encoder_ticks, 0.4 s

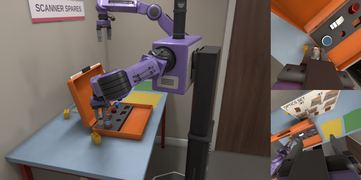R joints 141 -8 21 48 31 -115 59, 581 -83 1296, 0 0 -100, 0 -100 0, 94. L joints 111 89 47 135 -89 -72 32, 378 290 938, 19 -14 -97, -60 -80 -1, 29. Torso joints 832. Base. Camera -248 1038 1453, 44 -82 -36, -88 -47 -2
3657,1961,2288,2591,2396,743,2716,94,3307,3063,2587,3583,1034,1230,2411,29,832,0,0,2048

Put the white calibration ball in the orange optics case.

3659,1962,2288,2595,2395,746,2714,94,3242,2781,2633,3614,963,1286,2683,19,833,0,0,2048
